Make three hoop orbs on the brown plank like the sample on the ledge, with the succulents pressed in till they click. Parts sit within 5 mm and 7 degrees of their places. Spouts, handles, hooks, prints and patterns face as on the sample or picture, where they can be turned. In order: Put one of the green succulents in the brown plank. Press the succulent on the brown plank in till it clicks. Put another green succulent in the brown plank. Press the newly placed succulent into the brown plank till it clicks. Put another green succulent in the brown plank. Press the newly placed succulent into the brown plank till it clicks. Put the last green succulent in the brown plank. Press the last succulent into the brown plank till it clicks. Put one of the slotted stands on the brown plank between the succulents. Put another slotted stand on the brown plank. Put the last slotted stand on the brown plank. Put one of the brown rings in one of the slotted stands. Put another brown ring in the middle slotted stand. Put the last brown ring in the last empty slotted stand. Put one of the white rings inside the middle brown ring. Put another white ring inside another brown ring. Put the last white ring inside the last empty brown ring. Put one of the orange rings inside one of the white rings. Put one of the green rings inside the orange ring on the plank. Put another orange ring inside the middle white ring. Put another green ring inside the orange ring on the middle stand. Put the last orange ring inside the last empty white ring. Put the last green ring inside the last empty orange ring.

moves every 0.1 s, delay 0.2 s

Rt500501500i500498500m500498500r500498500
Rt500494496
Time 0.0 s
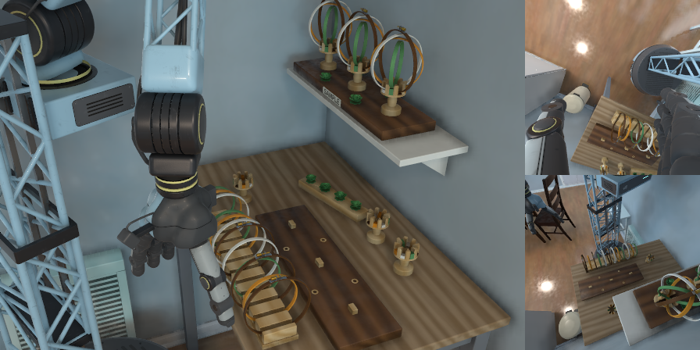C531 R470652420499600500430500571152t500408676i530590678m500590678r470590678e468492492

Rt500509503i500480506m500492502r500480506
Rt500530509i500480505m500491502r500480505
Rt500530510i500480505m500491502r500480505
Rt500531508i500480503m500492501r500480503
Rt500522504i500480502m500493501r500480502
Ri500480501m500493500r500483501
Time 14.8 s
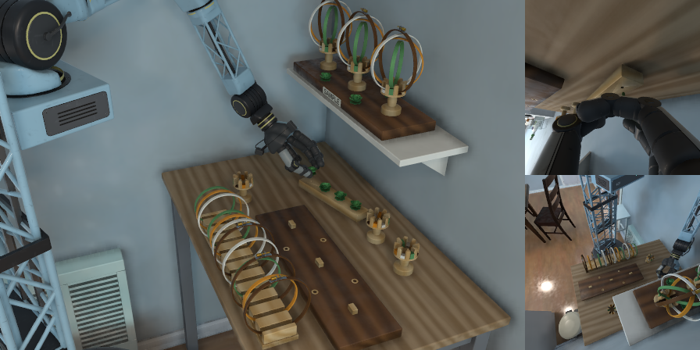C531 R534720622565569469541503591033t500490675i530475619m500547679r470531678e437568634

R499496488
R497494478500503500500
R496492469500504500500e498492500
R497491457499505500500e498493500
R498492449499506500500e497497501
R499494446499506499500e498501501
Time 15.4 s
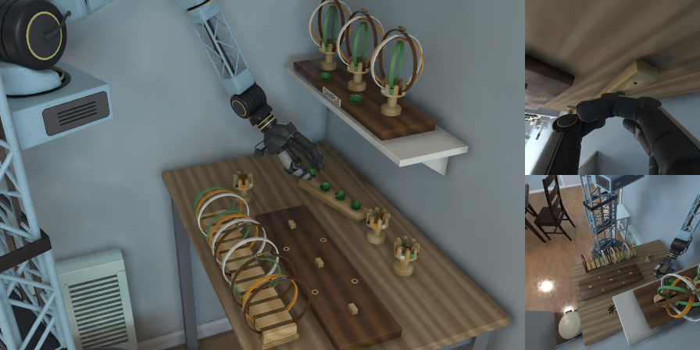C531 R533718614564569466544503590033t500490675i530475619m500547679r470531678e436566634

R501496446500506499500
R503498445500507500500
R504499444499507500500
R504499444499507500500
R503500445499506500500e498524503
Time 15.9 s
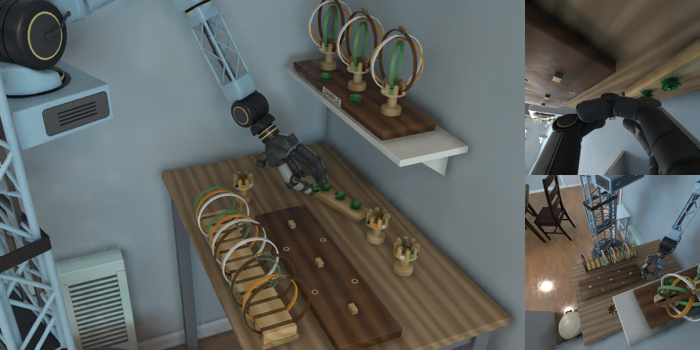C531 R533715587560569460553503585033t500490675i530475619m500547679r470531678e435568635

R503500445499506500500e514514494
R504501446499506499500e529504485
R505504451500506499500e538496479
R503509460500505500500e534501480
R501509476e520504488
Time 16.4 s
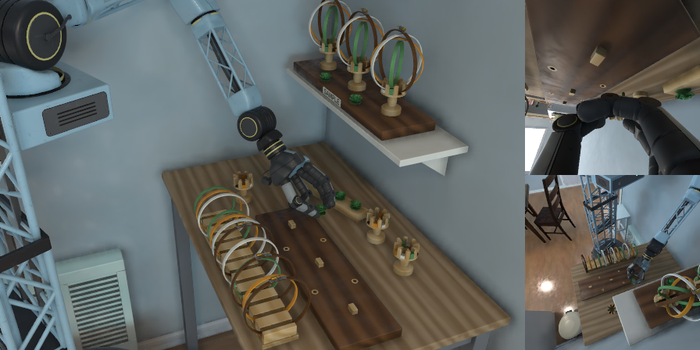C531 R536715557556568452563504578033t500490675i530475619m500547679r470531678e444574631

R500510488
hold
R500501499
hold
hold
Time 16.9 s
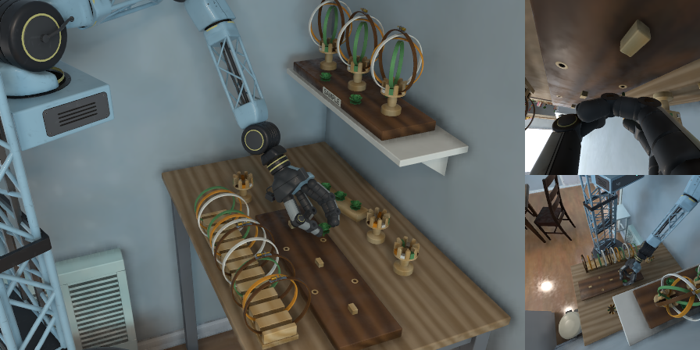C531 R536719548554568450565504576033t500490675i530475619m500547679r470531678e450576627

R500504500
R499507499
R499507499
R500505500
R500504500
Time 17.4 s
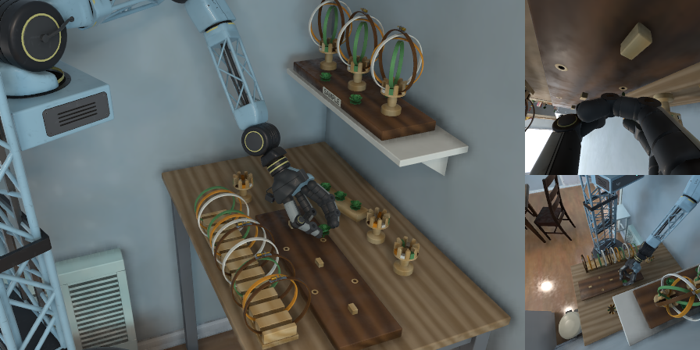C531 R536720547554568450565504576033t500490675i530475619m500547679r470531678e451577627

R500504500
R500505500
R499506500
R499507500
R500507500
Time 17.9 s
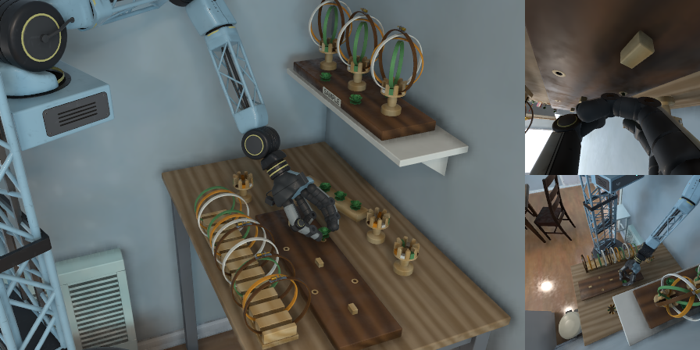C531 R536722548554568450565504576033t500490675i530475619m500547679r470531678e451579626

R500505500
hold
hold
Rt500493500m500508500
Rt500495498m500509500
